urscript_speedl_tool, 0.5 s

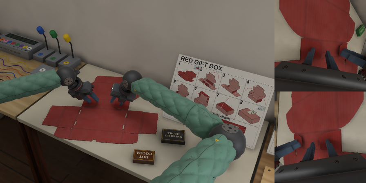R -105 916 1127, -38 85 36, 92 40 4, 36. L -223 917 1142, 45 85 26, 88 -39 -25, 37. Base. Camera 948, 0 60 80, 100 1 0

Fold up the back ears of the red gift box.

speedl(in_tool([0.012, -0.004, -0.028, -0.19, 0.00, 0.01]), a=5) # right
rq_move(171) # right
speedl(in_tool([0.012, 0.002, -0.029, 0.17, -0.01, 0.00]), a=5) # left
rq_move(171) # left
set_base([0.000, 0.000, 0.000])
